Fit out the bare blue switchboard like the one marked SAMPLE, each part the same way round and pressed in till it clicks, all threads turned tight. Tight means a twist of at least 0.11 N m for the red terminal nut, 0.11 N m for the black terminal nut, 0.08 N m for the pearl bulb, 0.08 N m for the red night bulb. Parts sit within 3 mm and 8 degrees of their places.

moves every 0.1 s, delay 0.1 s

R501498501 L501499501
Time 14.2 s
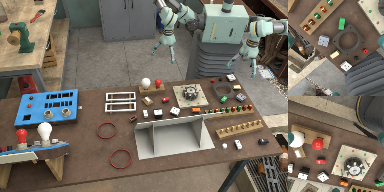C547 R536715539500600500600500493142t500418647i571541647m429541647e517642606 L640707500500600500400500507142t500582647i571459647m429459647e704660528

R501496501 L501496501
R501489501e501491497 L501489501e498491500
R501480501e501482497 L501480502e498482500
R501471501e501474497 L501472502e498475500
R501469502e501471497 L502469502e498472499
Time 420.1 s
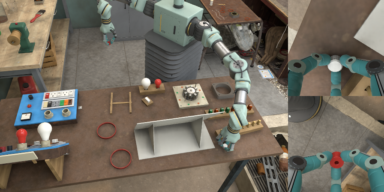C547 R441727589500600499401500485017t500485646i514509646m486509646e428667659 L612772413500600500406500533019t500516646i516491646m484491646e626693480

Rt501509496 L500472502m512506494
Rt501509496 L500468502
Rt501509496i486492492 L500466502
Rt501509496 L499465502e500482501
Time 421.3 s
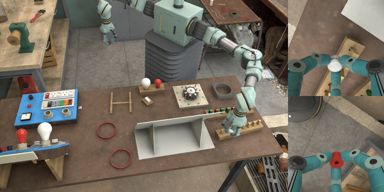C547 R441727590500600499401500485017t500485646i514509646m486509646e428667659 L618751426500600499406500533019t500516646i516491646m484491646e648687493

Rt501509496 L521498553
Rt501509496 L519498549
Rt501509496 L517498543
Rt501509496 L503495536501505500500e517517521
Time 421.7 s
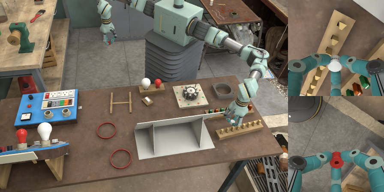C547 R441727590500600499401500485017t500485646i514509646m486509646e428667659 L624751442500600499406500533019t500516646i516491646m484491646e661695504

Rt501509496 L484492530501511500500
Rt501509496 L462486529500519500500
Rt501509496 L445482532500526499500
Rt501509496 L434479535500531499500
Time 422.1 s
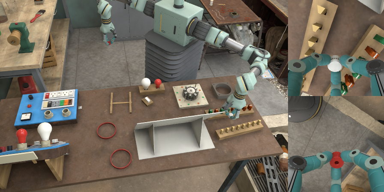C547 R441727589500600499401500485017t500485646i514509646m486509646e428667659 L619749451500600499410500545019t500516646i516491646m484491646e662696506

Rt501509496 L429477537501534500500
Rt501509496 L428477538501535500500
Rt501509496 L428477539501535500500
Rt501509496 L428477539501535500500
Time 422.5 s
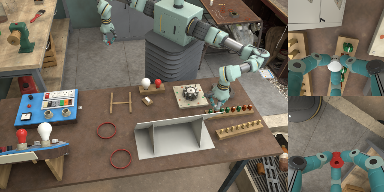C547 R441727590500600499401500485017t500485646i514509646m486509646e428667659 L597742462501600499432501573019t500516646i516491646m484491646e655690499

Rt501509496 L428477539501535501500i486506493m511507494e456468467
Rt501509496 L428477539501535501500
Rt501509496 L428477538500535501500
Rt501509496 L428477538500535500500
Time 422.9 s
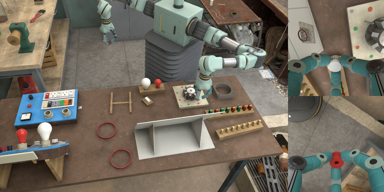C547 R441727590500600499401500485017t500485646i514509646m486509646e428668659 L575736474500600500463501593019t500516646i516490646m484491646e641680488

Rt501509496 L428477538501535500500
Rt501509496 L433479536501532500500
Rt501509496 L442482532501528501500i488508493
Rt501509496 L459487523501520501500
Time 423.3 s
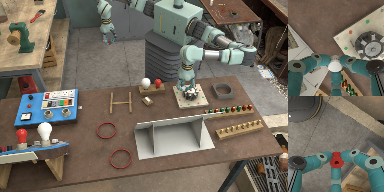C547 R441727590500600499401500485017t500485646i514509646m486509646e428667659 L553729485501600500499500600019t500516646i515490646m484491646e621670481

Rt501509496 L477492514
Rt501509496
Rt501509496
Rt501509496 L500498501
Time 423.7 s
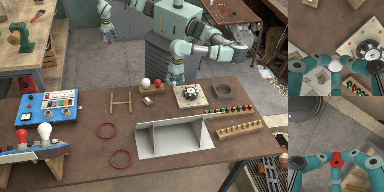C547 R441727590500600499401500485017t500485646i514509646m486509646e428668659 L545727489501600500512500599019t500516646i516491646m484491646e615668480

Rt501509496
Rt501509496
Rt501509496 B502497506
Rt501509496 B508489519
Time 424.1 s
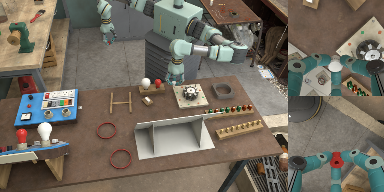C547 R441727589500600499401500484017t500485646i514509646m486509646e427668659 L545727489500600500512500599019t500516646i516491646m484491646e615668480

Rt501509496 B516479536
Rt501509496 B523470551
Rt501509496 B528463562
Rt501509496 L497499501 B532460568
